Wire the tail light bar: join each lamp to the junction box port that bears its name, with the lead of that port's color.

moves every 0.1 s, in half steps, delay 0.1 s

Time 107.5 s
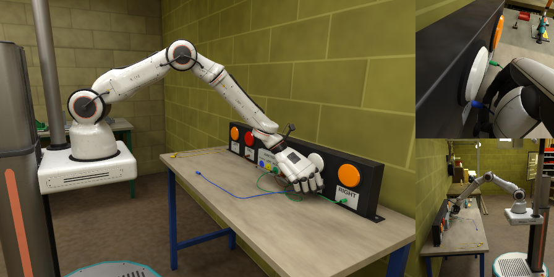C514 R600605480537589524545505411002t525550654i526584657m509562605r486557593l470556585e478482482

hold
Rt499502500i500497500
Rt499504500i500495500
Rt500504500i501495500
Rt500504500i501494499
Rt500499500i500494499
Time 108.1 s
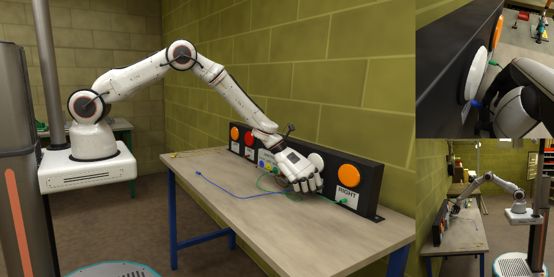C514 R600605480537590524545505411000t524553655i526579657m509562605r486557593l470556585e478482482

Rt500499500i500499500
Rt501507497i501493496m500500498r500500498l500500498
Rt502514493i503487492m500500495r500500496l500500496
Rt503519490i504483489r500500496l501500496
Rm500500495r500500496l501501496
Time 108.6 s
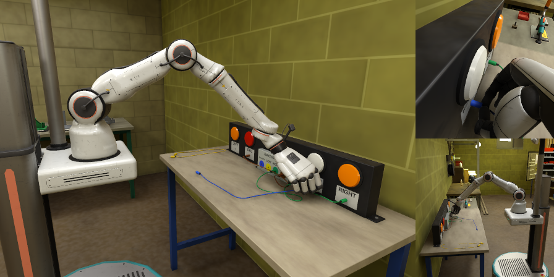C514 R600605480537590524545505411000t524555654i526576655m509562601r486557590l470556581e478482482

R500496502t502514494i503488494m500500496r500500496l501501496
R502496502t501509496i501492496m500500496r500501496
R504496504i501493497m500500496r500501496l500501497
R506494508t501511495i500490495m500500496r500501496l500501497
R504496508t502512494i502488494m500500496r500501496l500501497
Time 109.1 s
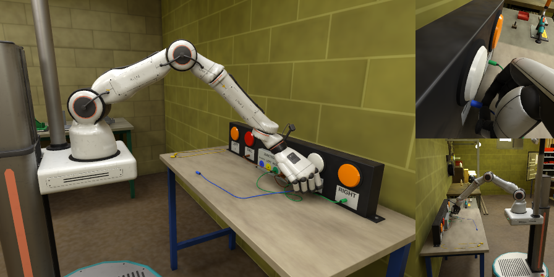C514 R600605480537590524545506411000t523555654i526576656m509562595r486558584l470558576e478482483

R506496510t503514493i503486493m500500496r500501496l500501497
R508494512t503516492i503485492m500501496r499501497l500501497
R510494512t503518491i503483491r499502498l500501498
R512492516i501483490m500502498
R512492516r500502499
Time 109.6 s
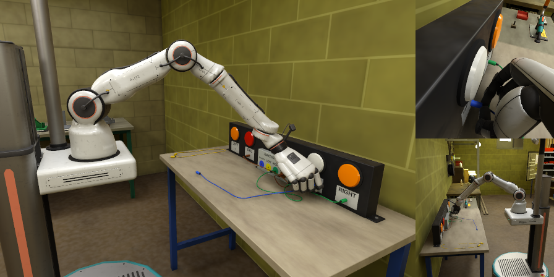C514 R600605480537590524544506410000t523556654i526576656m509563589r486560580l469559572e478482483

hold
hold
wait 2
R504496506
R496498500t504517491
R496498500t503512494i502489494m500500503r500499502l501499502
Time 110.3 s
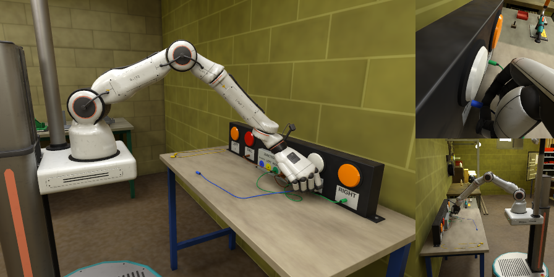C514 R600605480538589524544506411000t523556654i526576656m509564589r486561579l469559572e478482483

Rt502502498i501499498m500498509r500497509l501498505
Rt501495500i499507501m500496512r500498508l502496509
Rt501493500i499508501m500499512r500498511l501497509
Rt500493501i498507501m500500507l500499506
Ri499503500m500500503r500499504l500500503
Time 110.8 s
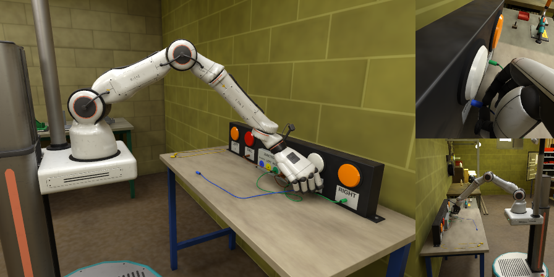C514 R600605481537589524545505411000t525551654i526583657m509561602r486557591l470555582e478482483

Rt500499500i500499500m499500503r500500502l500500502
R496496498t500498500i500501500
R488488492t500496500i499504500
R476476487
R461464481
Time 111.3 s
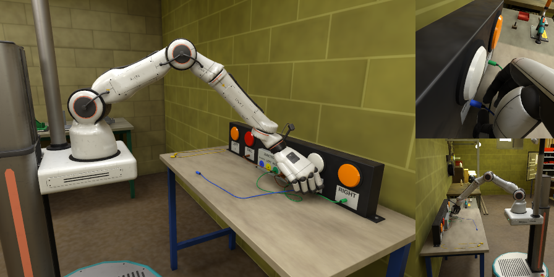C514 R598603479537590524545505411007t524546655i525587657m508562606r486557594l470555585e476478482

R453460475i500501500
R457466477
R470478487
R484490494
hold
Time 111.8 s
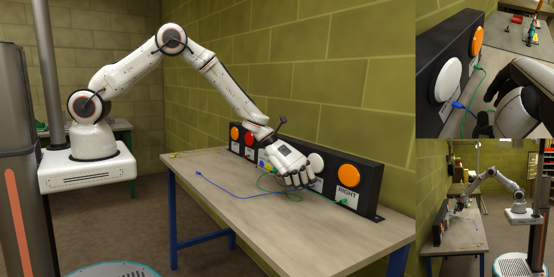C514 R589596475538589524545505411009t524544655i525589657m508562606r486557594l470555585e470469479

hold
hold
R490496510500494502500
R479496521500484504500
R465496535500474504500
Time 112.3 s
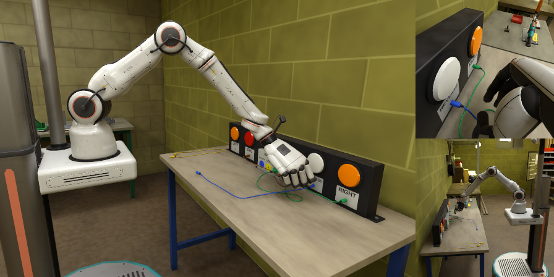C514 R588595475536590525547506412009t524544655i525589657m508562606r486557594l470555585e469468479

R455496545500470506500
R452498551500466506500
R448498556502462506500
R446498554504462508500
R446496554504462506500
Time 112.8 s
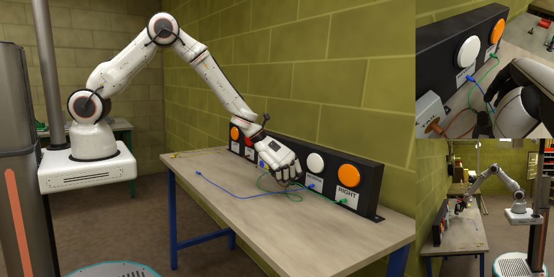C514 R575595490522591534572509431009t524544655i525589657m508562606r486557594l470555585e462460479

R446498556504462506500
R446500556504462506500
R448500554504462506500
R446500552504462504500
R446500554506462504500
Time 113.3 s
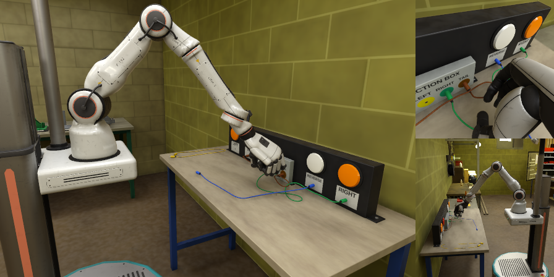C514 R560595505504591541591514460009t524544655i525589657m508562606r486557594l470555585e457456480

R448500554506462504500
R448500554506462504500
R446502554506462504500
R448498556506462504500
R450498554506462504500
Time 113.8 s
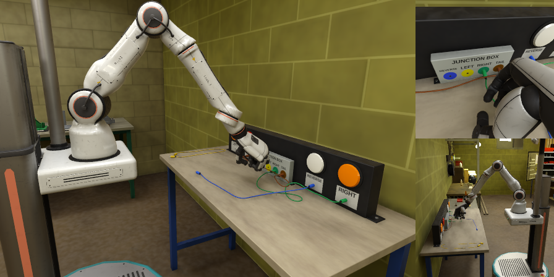C514 R545595520486589543598517495009t524544655i525589657m508562606r486557594l470555585e455454481

R452498551506462502500
R452498551508462502500
R452498551508462502500
R454498551506462502500
R455498549506464502500
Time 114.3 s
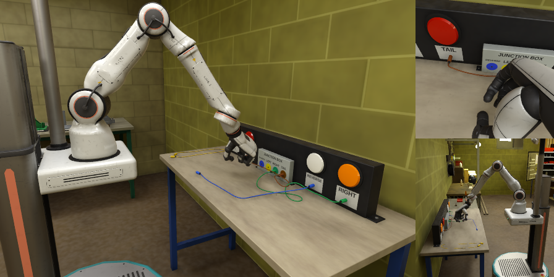C514 R531595535470587539594518530009t524544655i525589657m508562606r486557594l470555585e456455483

R455498549508464502500
R455498547508462502500
R455496547508462500500
R457496547508464500500
R457498547506464500500
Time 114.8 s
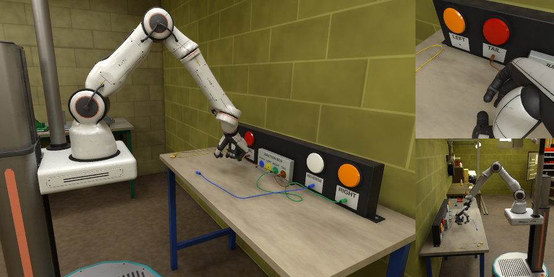C514 R519594548458585530577516561009t524544655i525589657m508562606r486557594l470555585e458458488

R459498545506464500500
R459498545508462500500
R459498545508462500500
R459498543506464500500
R459498543508464498500
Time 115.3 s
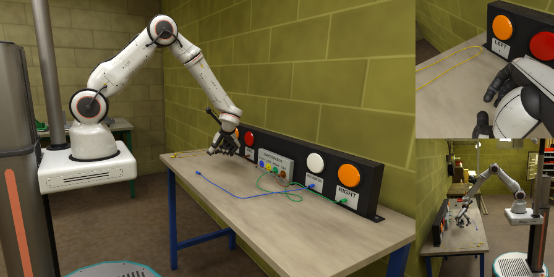C514 R508594559451585519554512583009t524544655i525589657m508562606r486557594l470555585e460462493

R461498541508464498500
R461498541506464498500
R461496541506464498500
R461496539508466498500
R461498539508464498500
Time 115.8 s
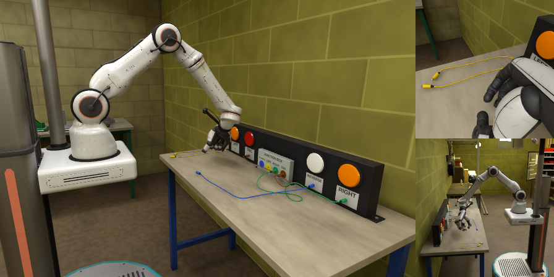C514 R496594571448586504518506598009t524544655i525589657m508562606r486557594l470555585e462467503

R461498539506464498500
R463498539506464498500
R463498537506464498500
R463498537506464496500
R461496537508466496500
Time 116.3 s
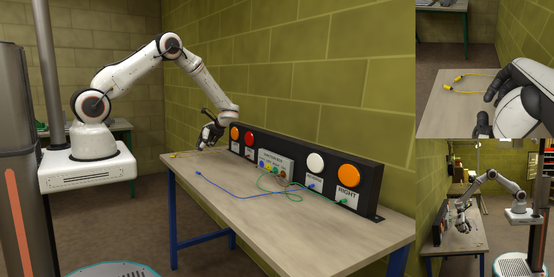C514 R487594581452587491483501599009t524544655i525589657m508562606r486557594l470555585e461473513

R463496535508466498500
R463498535506464496500
R463498535506464496500
R461498535506464496500
R463498535506464496500
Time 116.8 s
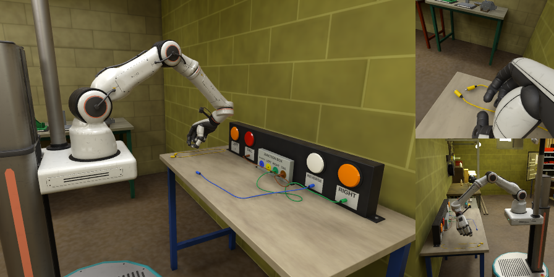C514 R477594591461590481451497587009t524544655i525589657m508562606r486557594l470555585e458479523

R463496535506464496500
R465496533506466496500
R463496533506464494500
R463498533506464494500
R463498533506466494500
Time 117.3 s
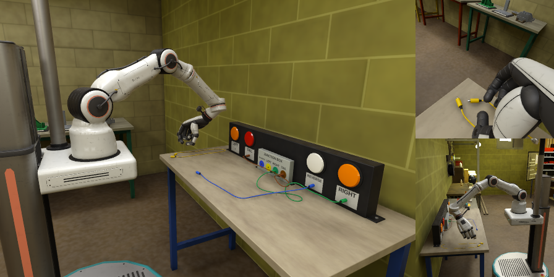C514 R468594601474593474424497565009t524544655i525589657m508562606r486557594l470555585e452486533

R463500531506466494500
R465504531506466494500
R467508529506468496500
R475510521504476496500
R482510513502484498500
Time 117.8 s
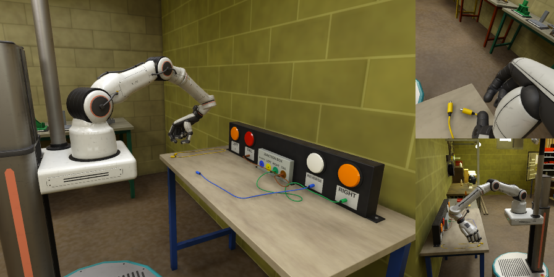C514 R460595609487595473409499540009t524544655i525589657m508562606r486557594l470555585e447492540

hold
R498500500
hold
hold
R498508486
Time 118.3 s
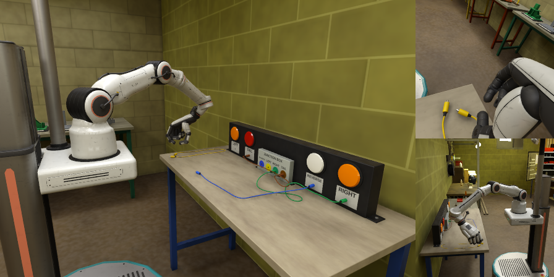C514 R458596611490596473406500534009t524544655i525589657m508562606r486557594l470555585e446495543

R495522476
R493534470
R493540468
R495540474
R498532486
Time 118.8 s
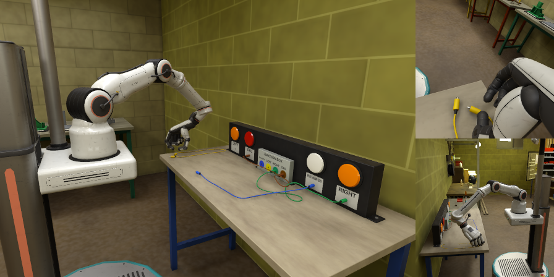C514 R457605605490596472406500534009t524544655i525589657m508562606r486557594l470555585e446494542

R498524492
R500518494502500498500
hold
hold
R498500498
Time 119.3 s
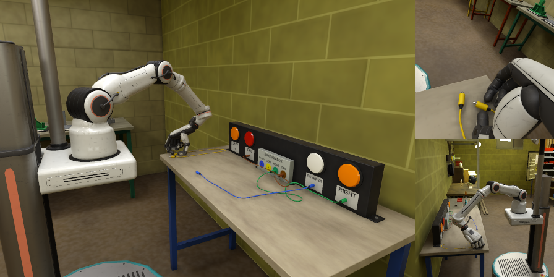C514 R457610603490596473406500534009t524544654i525589657m508562606r486557594l470555585e447495542

Rt500503500i500497500
Rt500505500i500495500
hold
Rt500503500i501495500
Rt500502500i501495500
R500498498t500502500
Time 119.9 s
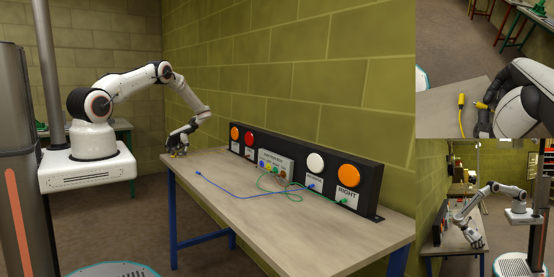C514 R457610603490596473406500534001t525550654i526583657m508561606r486557594l470555585e447495542

Rt500503500i500495500
Rt500503500i500495500
Rt500499500i500499500
Rt501505497i501494496m500501498r500500498l500501498
Rt501512494i502488493m501499495r500500496l501501496
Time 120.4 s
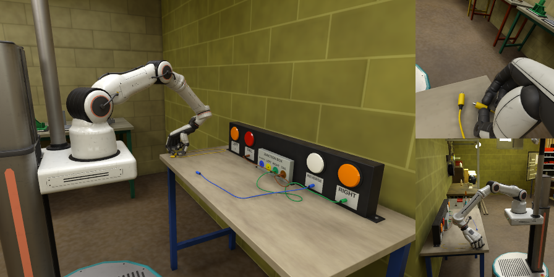C514 R457610603490596473406500534000t525551654i526579657m508561605r486557594l470555584e447495542

Rt502518491i503484490m501500495r500500496
Rt502516492m500500495r500500496l501501496
Rt502517492i503484492m500500495r500500496l501501496
Rt502513494i502488494m500500496r500500496
Rt501509496i501492496m500500496r500501496l500501497
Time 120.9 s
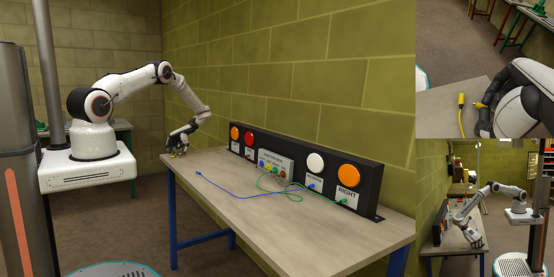C514 R457610603490596473406500534000t525553654i528577656m509561597r486557587l470557578e447495542

Rt501508497i500494497m500500496r499501496l500501497
Ri501494497m500500496r499501496l500501497
Rm500500496r499501496l500501497
hold
R500500496m500502498r500502498l500501498
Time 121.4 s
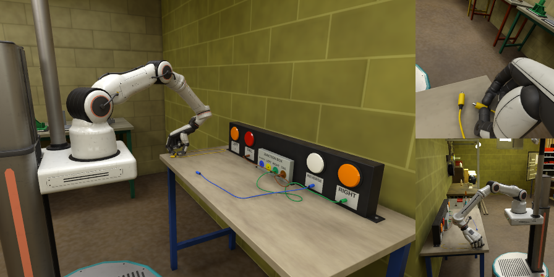C514 R457610603490596473406500534000t524552654i526578656m509562591r486558581l469559574e447495542

hold
Rt501509496i501492496m500502498r500502499
Rt502510495i502490495m500501499
Rt502512494i502489494
R500488498t503515493i503486493
R500468498t502516492i503485492
R506450494500508500500t502513494i502489494r499501499
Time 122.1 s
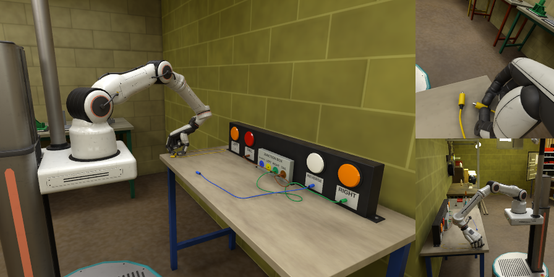C514 R457610603490596473406500534000t524553654i526578656m509564589r486560580l469559572e447495542

R514442488498520502500t501508496i500493496m500501499r499502498l500500499
R519450481496528502500i501494497m500500499
R523470479496534502500i501493496r500500499
R525484479496536502500t502510495i502491495l501500501
R527490477496538504500t502512494i502489494m500500501
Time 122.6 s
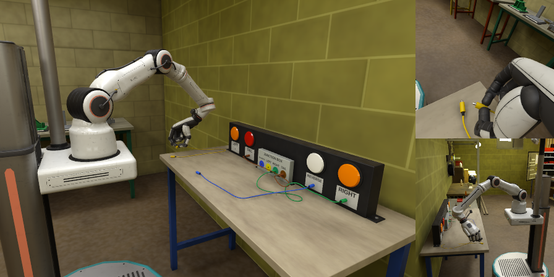C514 R461598600483595474416500555000t524553654i526578656m509564588r485561579l468560571e449482533

R525494477496538502500t502514493i502487493
R527494477496536502500t502516492i503486492
R527494475496536502500t502517491i503484491
R527494475496538500500
R527494475496538500500t502518491i502483491
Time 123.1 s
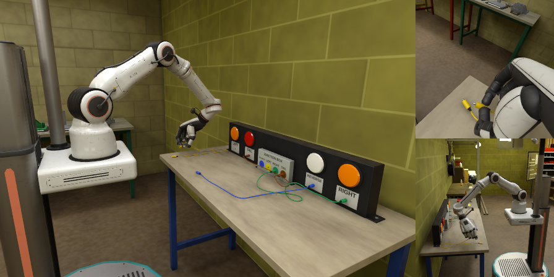C514 R468596594472593478441501580000t525553654i528578656m509564589r486561579l469560572e452475525

R527494475496536500500i501483490
R527496475496536500500
R527496475496536500500
R527494475494536500500t504518490
R527494475494536500500
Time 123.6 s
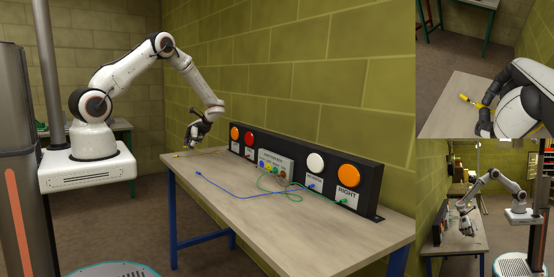C514 R476596588464592485473504596000t524553654i526578657m509564589r486561579l469560572e453468516

R527494473496536500500
R527494473496536498500
R527494473494536498500
R527496473494536498500
R529496473494536498500
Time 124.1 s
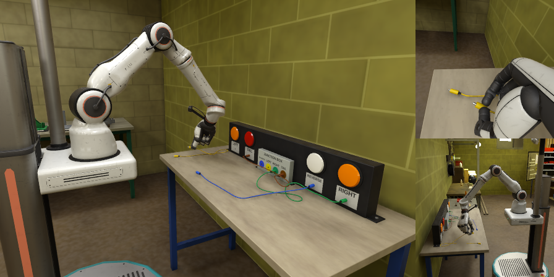C514 R483595582460591494507509599000t524553654i526578657m509564589r486561579l469560572e452461509

R529494471496536498500
R529496471496536498500
R529496471494536498500
R529496473494536498500
R531494471494536496500
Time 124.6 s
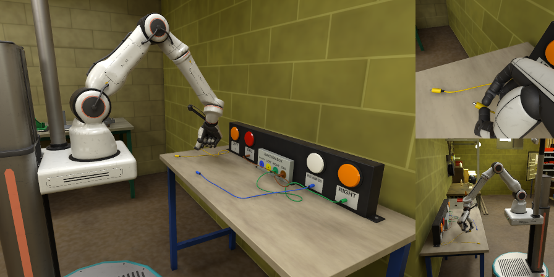C514 R491594575460591505541514590000t524553654i526578657m509564589r486561579l469560572e449456503

R529494469494536496500
R529496471494536496500
R531496471496536496500
R531496469496536496500
R531494467494538494500
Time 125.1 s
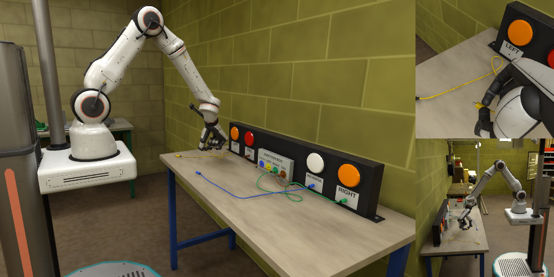C514 R501593568465592514570516570000t524553654i526578657m509564589r486561579l469560572e445451498

R531496469494536494500
R531496471496536494500
R533496469496538496500
R531496467494536494500
R533496469494536494500
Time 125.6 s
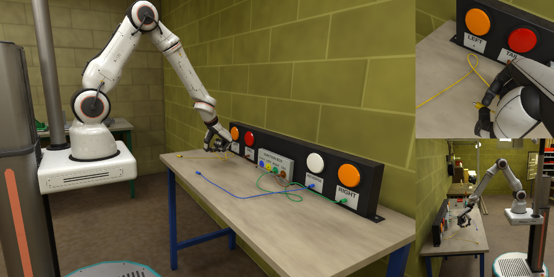C514 R510593560474594522590515540000t524553654i526578657m509564589r486561579l469560572e441448496

R533496469496536494500
R533496469496536492500
R533498469496536492500
R533496469496536492500
R533496469496536492500
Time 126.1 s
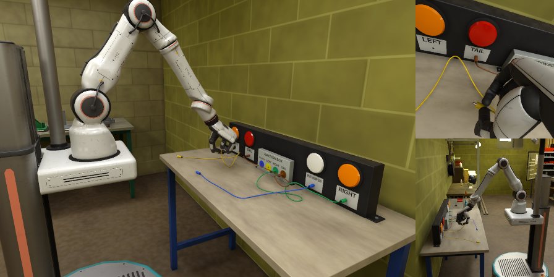C514 R520592552486596525599512510000t524553654i526578657m509564589r486561579l469560572e440447495

R533496469496536492500
R533498469496536490500
R535498469496536490500
R535496471496536490500
R535498471496536490500
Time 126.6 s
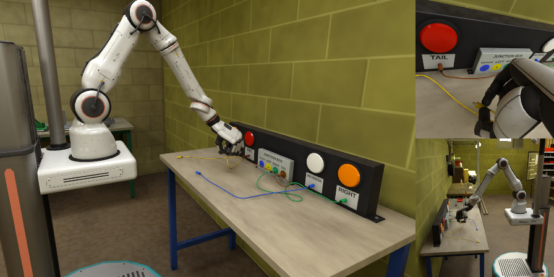C514 R531591543503597524596504472000t524553654i526578657m509564589r486561579l469560572e441449498

R535498471498538490500
R535496471498538490500
R533498471498536488500
R533498471498536488500
R533498473498534488500
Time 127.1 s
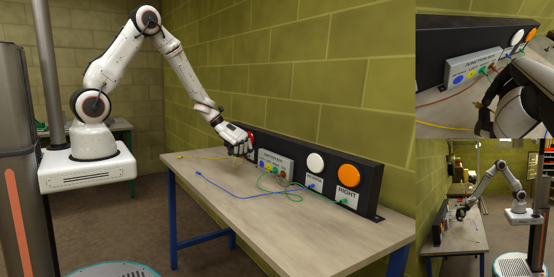C514 R542591534520596519580495440000t524553654i526578657m509564589r486561579l469560572e445453502

R533498473498536488500
R535500473498536488500
R533502475500536488500
R539508479500534486500
R548522487500530488500
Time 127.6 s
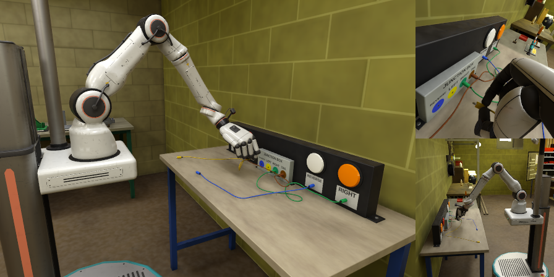C514 R552591526535593509555488417000t524553654i526578657m509564589r486561579l469560572e452461508

R546530497500522490500
R534530505498512494500
R520518507
Rt504517491i503485491
Rt504515492i503487492
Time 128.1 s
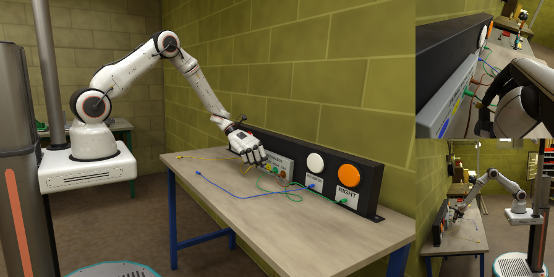C514 R562598526540592503542484411000t524553654i526578657m509564589r486561579l469560572e459471512

R498498498t503511495i502491496m500500499r500501499l500500499
Rt502509496i501493497
Ri500493496
R500498500l501500501
R512496508500500502500
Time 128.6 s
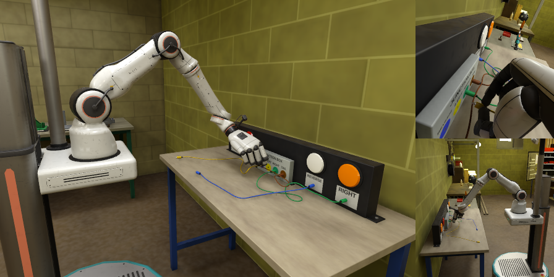C514 R562598526540591503542484411000t525553655i526578657m509564588r486562578l468560571e459471512

R522498515498502506500
R525510517496504508500
R516522514496502508500t502510495i502491495m500500501r500500501
R508526506t502512494i502490494
R502526500500500502500t501513494i502487493
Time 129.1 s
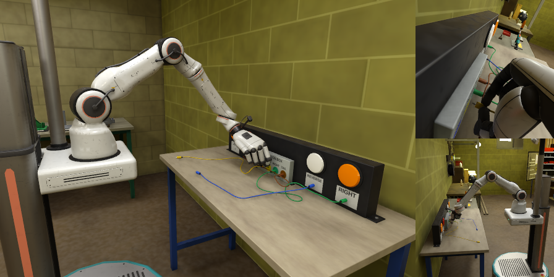C514 R566600529535594500542484410000t525553654i526578657m509564588r486562579l468560572e462477515

R498516498t500509496i501490495r500500499
Ri502491495
hold
hold
R500498498500500498500
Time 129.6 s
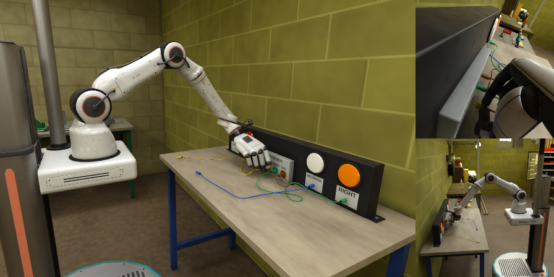C514 R566604529534594500542485410000t524553654i526578657m509564589r486562579l469560572e464479515

R500498498502498496500
R500498498502498496500
hold
R498500498502500498500
R498500498502500496500
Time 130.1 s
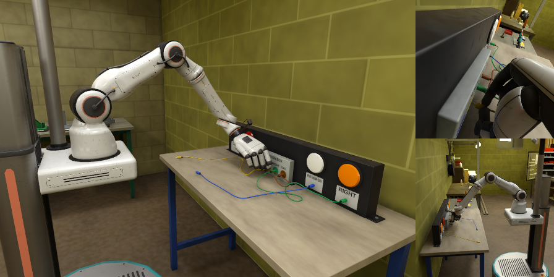C514 R567604529537593501542485411000t524553654i526578657m509564589r486562579l469560572e464479515

R498498498502498496500
R500498498502498496500
hold
R500500498502500498500
R502498502
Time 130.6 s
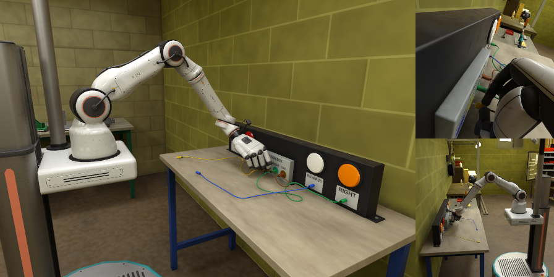C514 R567604529539592503543485411000t524553654i526578657m509564589r486562579l469560572e463478515

R506498502500500498500
R506496504
R506494504
R508492506i501490495r499500500
R508494506t502511495i502488494
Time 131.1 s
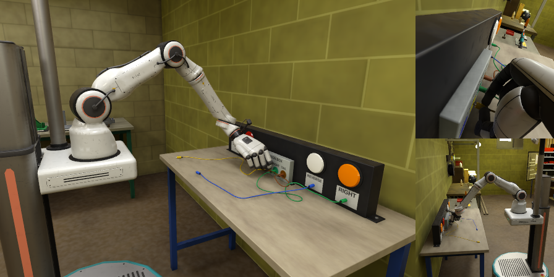C514 R568604530540592503542484411000t523553654i526578657m509564589r486562579l469560572e464479515

R510494508t503513494i503487493
R512496510t503515493i503485492
R512496510t504517492i503483490
R512496510t505518491i503481489
hold
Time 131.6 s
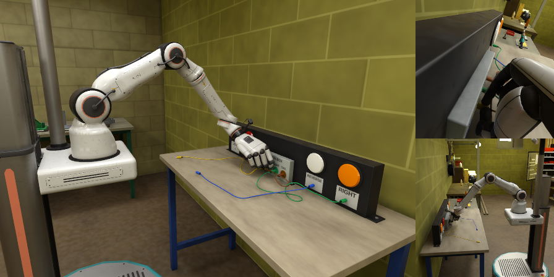C514 R570603531540592503542484411000t522554654i526578657m509564589r485561579l468560572e464480516

R506496506
hold
hold
R502498502
R498498498t504514493i503486492
Rt501505498i501495498
